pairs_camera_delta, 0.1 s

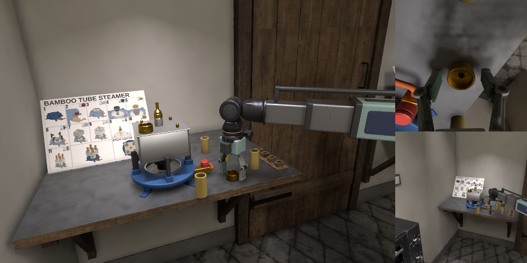R 120 145 859, 5 95 31, 72 18 -67, 66. Base. Camera 430, -5 -95 -31

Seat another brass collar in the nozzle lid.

rotation rx=-0.1 ry=+0.1 rz=-0.3 grip=-40 | base forward=+0 left=+0 turn_left=+0.0
